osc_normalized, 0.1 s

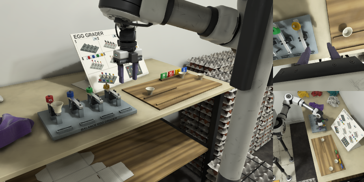R 637 201 118, 0 0 -100, 24 -97 0, 56. Base. Camera -153 518 423, 84 -38 -39, -41 -91 1

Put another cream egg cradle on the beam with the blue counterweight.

[0.042, -0.134, -0.011, 0.000, 0.000, 0.000, -0.03, 0.000, 0.000, 0.000]
